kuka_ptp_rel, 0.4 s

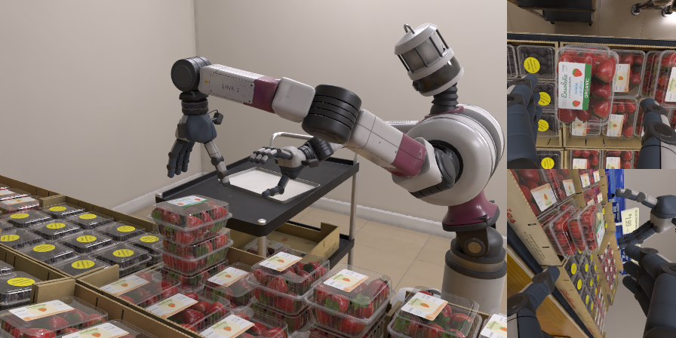R joints 104 -1 93 94 -152 -22 63, 542 336 1032, 24 96 -16, 14 13 98, 83, tips 0 -51 145, 23 49 147, 0 49 147, -23 49 147. L joints 169 53 32 62 -58 -100 -8, 577 557 1095, 0 -4 -100, -100 4 0, 126, tips 0 76 145, 23 -74 147, 0 -74 147, -23 -74 147. Torso joints 108. Camera -102 1340 1436, 53 -79 -30, -83 -56 -1

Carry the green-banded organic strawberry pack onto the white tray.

R: PTP_REL {A1 -1.85, A2 -2.14, A3 -0.01, A4 -3.30, A5 -0.80, A6 1.28, A7 -4.41}
R: GRIP(83.1)
L: PTP_REL {A1 -0.19, A2 0.10, A3 -0.04, A4 -0.37, A5 0.02, A6 0.25, A7 -0.21}
